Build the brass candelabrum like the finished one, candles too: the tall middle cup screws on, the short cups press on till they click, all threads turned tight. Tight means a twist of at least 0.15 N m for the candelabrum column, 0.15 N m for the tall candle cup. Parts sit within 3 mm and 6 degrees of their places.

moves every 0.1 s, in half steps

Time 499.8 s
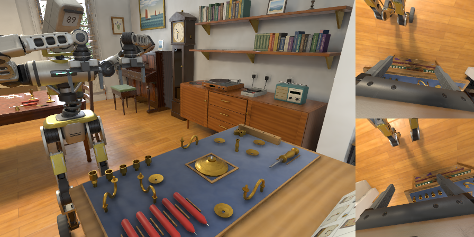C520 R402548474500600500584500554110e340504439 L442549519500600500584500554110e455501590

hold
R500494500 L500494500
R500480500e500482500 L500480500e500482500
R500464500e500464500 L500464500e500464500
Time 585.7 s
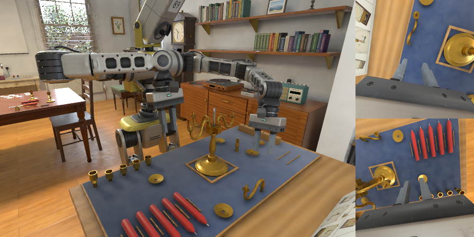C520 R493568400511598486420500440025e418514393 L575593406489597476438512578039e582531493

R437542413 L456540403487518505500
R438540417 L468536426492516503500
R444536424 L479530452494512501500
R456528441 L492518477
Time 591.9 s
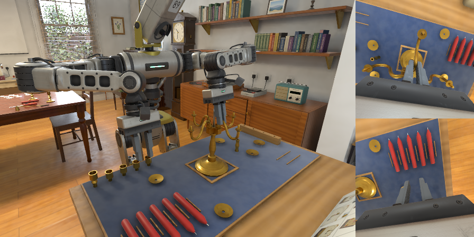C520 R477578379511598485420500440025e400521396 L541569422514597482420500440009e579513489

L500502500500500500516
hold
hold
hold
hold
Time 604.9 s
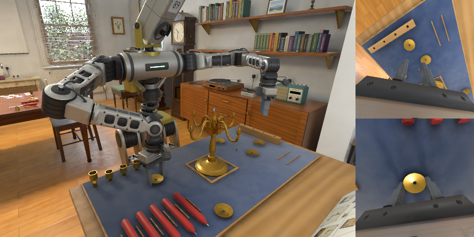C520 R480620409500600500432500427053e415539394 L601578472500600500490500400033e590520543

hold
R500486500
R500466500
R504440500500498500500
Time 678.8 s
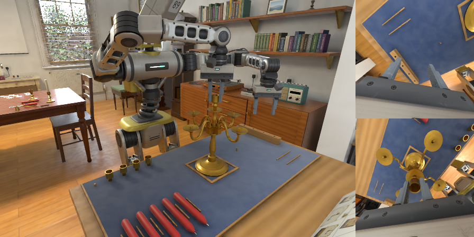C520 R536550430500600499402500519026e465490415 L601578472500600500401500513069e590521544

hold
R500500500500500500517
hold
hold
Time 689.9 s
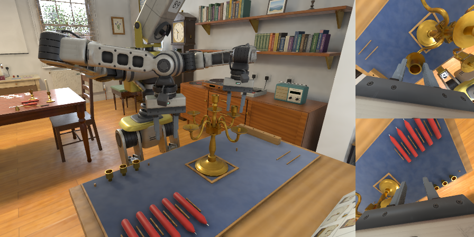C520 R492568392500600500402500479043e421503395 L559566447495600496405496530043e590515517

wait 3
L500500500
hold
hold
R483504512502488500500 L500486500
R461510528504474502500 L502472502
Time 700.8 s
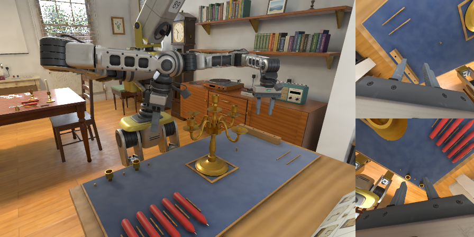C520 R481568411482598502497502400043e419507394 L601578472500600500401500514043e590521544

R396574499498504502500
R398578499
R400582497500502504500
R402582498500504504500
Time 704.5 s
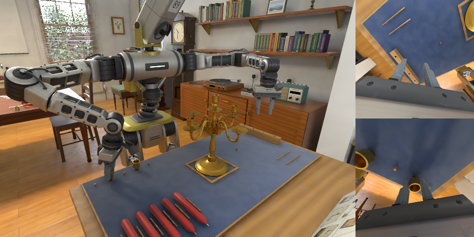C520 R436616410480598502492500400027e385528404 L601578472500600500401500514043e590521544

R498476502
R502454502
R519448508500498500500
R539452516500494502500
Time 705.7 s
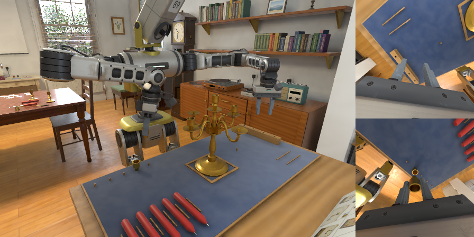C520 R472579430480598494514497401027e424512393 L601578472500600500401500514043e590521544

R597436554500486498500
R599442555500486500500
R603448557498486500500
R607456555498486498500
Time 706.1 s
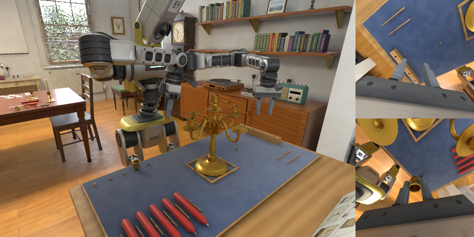C520 R490567440481598493522497403027e449504399 L601578472500600500401500514043e590521544

R605464553500488498500
R601474549500490498500
R582486539500492498500
R558498526498494498500
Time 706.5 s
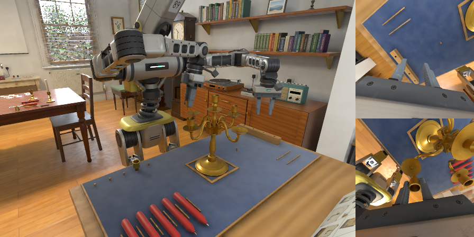C520 R514560452482598491531497405027e468502411 L601578472500600500401500514043e590521544

R529504511
hold
hold
hold
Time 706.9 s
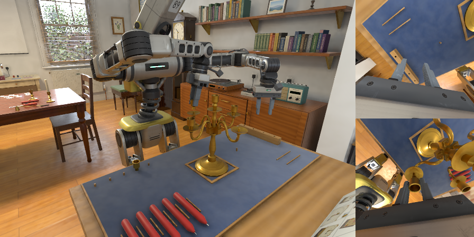C520 R517560453483598490532496405027e471502413 L601578472500600500401500514043e590521544

hold
R500504500
R500508500
R500512500
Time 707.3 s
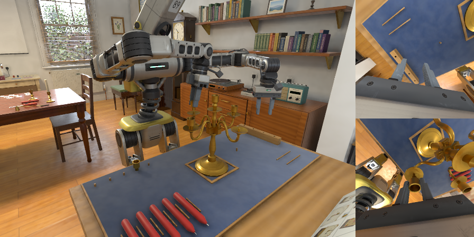C520 R517561453483598490532496405027e471503413 L601578472500600500401500514043e590521544

R500512500
R500512500
R500510500
R500510500
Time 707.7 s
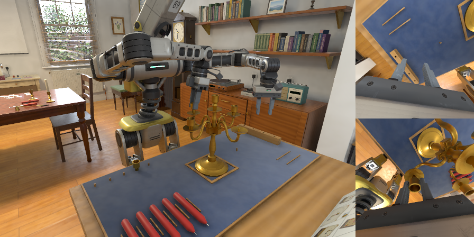C520 R517564453483598490532496405027e472504413 L601578472500600500401500514043e590521544

R500510500
R500508500
hold
R500500498
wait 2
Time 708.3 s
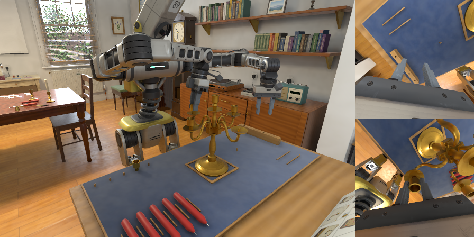C520 R517565453483598490532496405027e472505413 L601578472500600500401500514043e590521544

hold
R498506502496500496500
R498512502493498493500
R498514502493498493500
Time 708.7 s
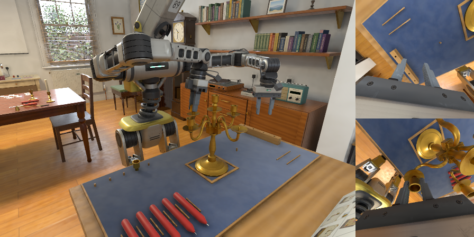C520 R517566454486598486533492406027e472504413 L601578472500600500401500514043e590521544

R500516502492500495500
R498520502492500495500
R498524502493500493500
R500526500494500495500
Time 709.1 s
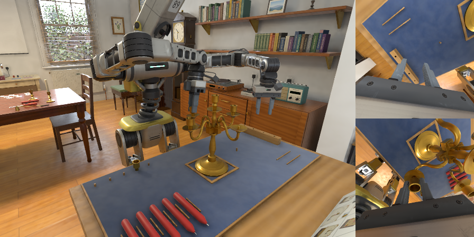C520 R517568454491598481532485406027e472503413 L601578472500600500401500514043e590521544

R500528500494500497500
R500530498496500498500
R500532498
R498530496
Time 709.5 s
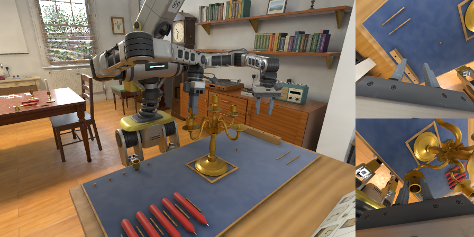C520 R517570455492597479532482407027e473503414 L601578472500600500401500514043e590521544

hold
hold
R500514496504500502500
R500504496506500505500
R500494496509500507500
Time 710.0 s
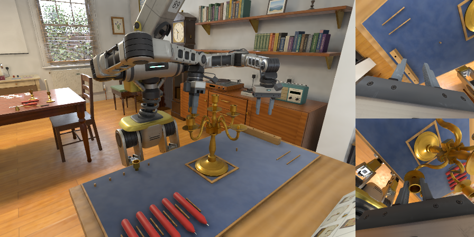C520 R517569454491598481532484407027e473503414 L601578472500600500401500514043e590521544

R501488494511500509500
R503486494511502509500
R502486496507502507516
R500492498504500504500
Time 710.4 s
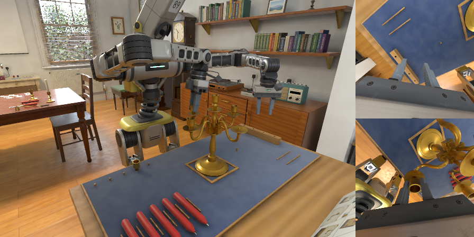C520 R517567453485598488532493406027e472505413 L601578472500600500401500514043e590521544

hold
hold
hold
hold
R502486502
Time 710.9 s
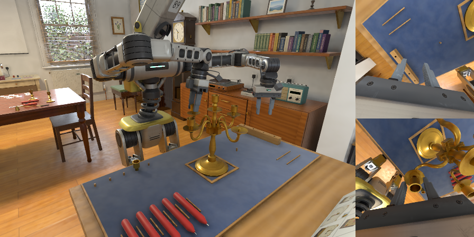C520 R517566453484598489533494406043e472504413 L601578472500600500401500514043e590521544

R506470505
R508462505
R504462502500498498500
R487472493503490492500
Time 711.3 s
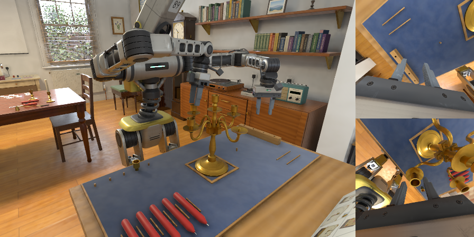C520 R518559454485598489533494406043e472501414 L601578472500600500401500514043e590521544

R468486481507480487500e448492462
R441506464512470483500
R420522453514464481500
R411542450516462480500
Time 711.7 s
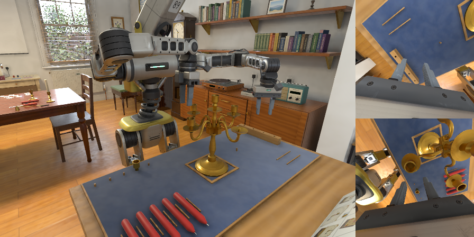C520 R510558449496600493548496412043e454503402 L601578472500600500401500514043e590521544

R411556452516462480500
R414568455518464484500
R416574459518464486500
R418580461518466486500
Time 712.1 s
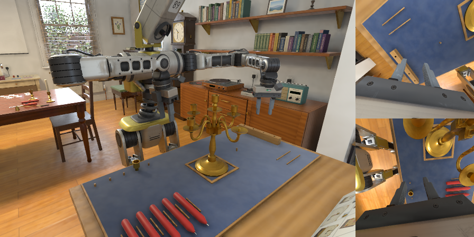C520 R489573438512599509572497430043e423518392 L601578472500600500401500514043e590521544

R419584465519468488500
R421586470519468490500e367548536
R423586472519468490500e385532544
R424586474517470492500
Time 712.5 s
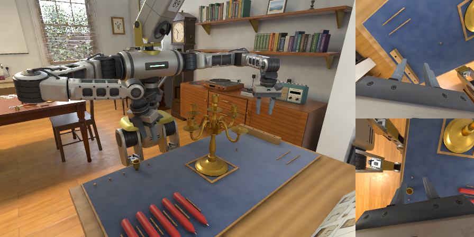C520 R472591431517595526586499449043e394529399 L601578472500600500401500514043e590521544

R428580478517474494500
R445564484513482495500
R463548490508490497500
R483524494
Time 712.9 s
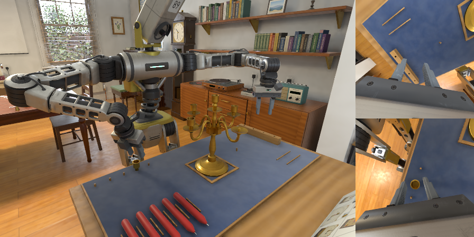C520 R460605428516591537592500461043e382533406 L601578472500600500401500514043e590521544

R494508497500498500500
hold
hold
hold
hold
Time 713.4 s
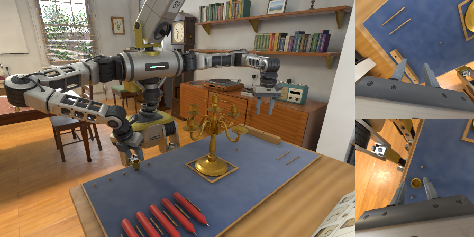C520 R459606427516591538592500462043e382533406 L601578472500600500401500514043e590521544

R502518500
R502538500
R502548500
R502544500
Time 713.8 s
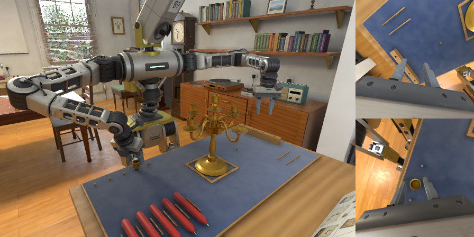C520 R459612427516591538592500462043e384535405 L601578472500600500401500514043e590521544

R500526502
R500508500
R500500500
R500500500500500500460
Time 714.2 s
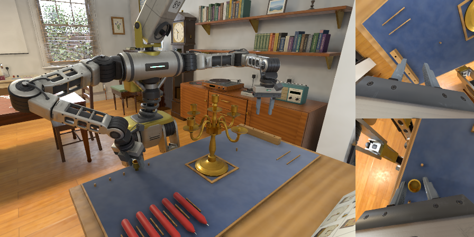C520 R460616428516591538592500462043e385537405 L601578472500600500401500514043e590521544

R500500500500500500460
R500500500500500500466
hold
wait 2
R500476500
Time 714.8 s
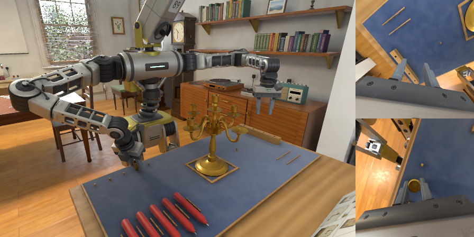C520 R460616428516591537592500462026e385537405 L601578472500600500401500514043e590521544

R502454498
R518446486500506500500
R535446474500514502500
R557438458500520502500e533480477
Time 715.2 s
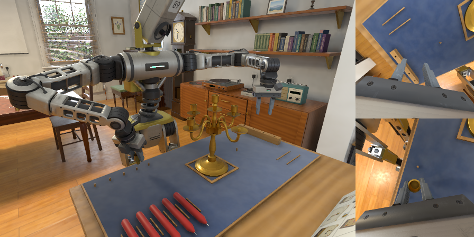C520 R463605425517592537590500457026e385534404 L601578472500600500401500514043e590521544

R572426445500524500500
R579420438500524500500
R581418438500526502500
R583418440500528502500
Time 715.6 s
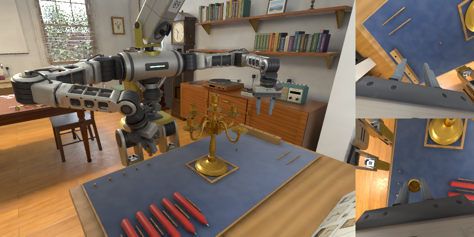C520 R479589412522592533581501442026e395529398 L601578472500600500401500514043e590521544

R584418443500528500500
R586420447500530500500e567466477
R592422451500534500500e576464482
R601426460500536500500e582462487
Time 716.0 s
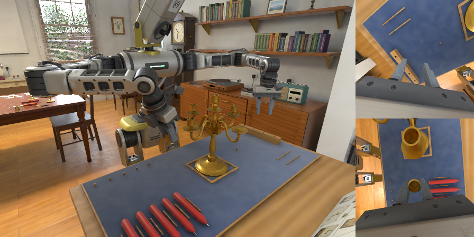C520 R495574402528592529569502427026e410523394 L601578472500600500401500514043e590521544

R607434473500536500500
R614444488500536502500
R621454501500538502500
R623470515498536500500
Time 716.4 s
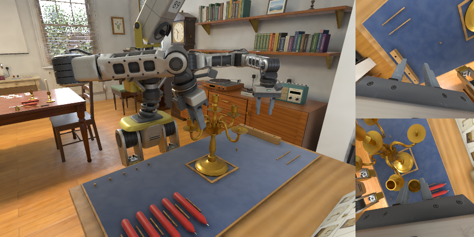C520 R518560397533592521547504412026e432516393 L601578472500600500401500514043e590521544

R624484525498534500500
R619496533500532500500
R611506536500530498500
R585516531498524498500
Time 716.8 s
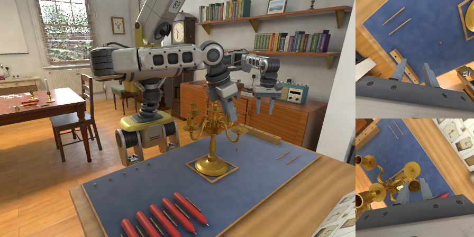C520 R544557403536592513524504403026e455513400 L601578472500600500401500514043e590521544

R556518522500518500500
R527514509500512500500
hold
R500502500
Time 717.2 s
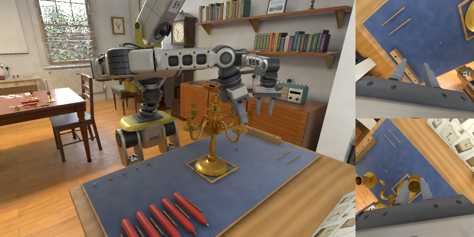C520 R555560407538592508512504401026e462513403 L601578472500600500401500514043e590521544

hold
hold
R500506500
R500510500
R500512500
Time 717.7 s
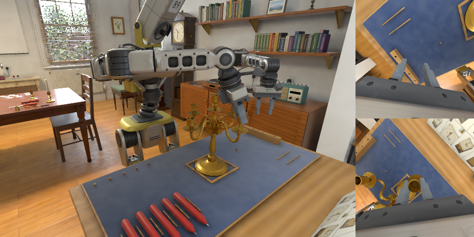C520 R555561407538592508512504401026e462514403 L601578472500600500401500514043e590521544

R500510500
R498510500
R498510500
R500512500
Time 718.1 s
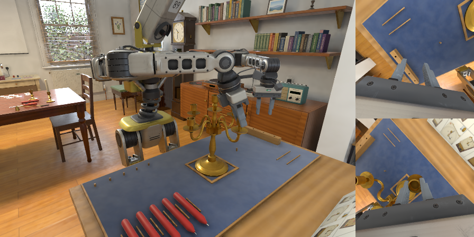C520 R554563407538592508512504401026e462515403 L601578472500600500401500514043e590521544

R500512500
R500508500
hold
hold
